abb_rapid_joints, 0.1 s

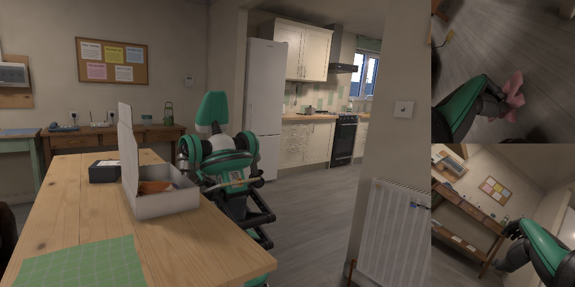R joints 35 27 -75 117 -87 -70 91, 481 29 576, 87 9 -48, 48 6 88, 59, tips 15 10 124, 21 84 126, 4 84 125, -12 84 122, -28 85 109. L joints 2 13 -4 59 -15 -32 101, 199 338 89, -10 -33 -94, -17 -92 34, 0, tips 15 -40 125, 22 -50 126, 3 -48 126, -13 -47 122, -27 -49 110. Torso joints 5. Base. Camera -1098 726 1205, 86 -47 -21, -48 -88 3
T_ROB_R: MoveAbsJ [34.8,27.4,-74.5,117.1,-87.1,-70.0,90.9], vmax, fine, tool0;
T_ROB_R: g_MoveTo 58.8;
T_ROB_R: Set_thumb [15.1,9.8,124.4];
T_ROB_R: Set_index [21.3,83.6,125.6];
T_ROB_R: Set_middle [4.2,83.7,125.2];
T_ROB_R: Set_ring [-12.4,84.2,121.6];
T_ROB_R: Set_little [-27.9,85.5,108.8];
T_ROB_L: MoveAbsJ [2.4,12.8,-4.1,59.3,-15.3,-32.2,100.9], vmax, fine, tool0;
T_ROB_L: g_MoveTo 0.0;
T_ROB_L: Set_thumb [14.5,-40.3,124.5];
T_ROB_L: Set_index [22.1,-50.1,125.6];
T_ROB_L: Set_middle [2.9,-47.7,126.0];
T_ROB_L: Set_ring [-12.8,-47.1,121.7];
T_ROB_L: Set_little [-27.4,-48.8,109.5];
Set_torso [5.5];
Set_base [0.0,0.0,0.0];

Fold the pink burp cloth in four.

T_ROB_R: MoveAbsJ [34.8,27.6,-74.5,117.2,-87.1,-70.0,91.1], vmax, fine, tool0;
T_ROB_R: g_MoveTo 58.4;
T_ROB_R: Set_thumb [15.2,9.9,124.4];
T_ROB_R: Set_middle [3.8,83.6,125.8];
T_ROB_R: Set_ring [-12.0,84.1,121.5];
T_ROB_L: MoveAbsJ [2.2,12.7,-4.0,59.6,-15.6,-32.3,101.1], vmax, fine, tool0;
T_ROB_L: Set_thumb [20.6,-78.6,103.5];
T_ROB_L: Set_index [18.2,-28.2,114.5];
T_ROB_L: Set_middle [4.8,-35.9,119.1];
T_ROB_L: Set_ring [-12.8,-47.0,121.7];
T_ROB_L: Set_little [-27.2,-49.5,109.5];
Set_base [0.0,-33.8,0.0];
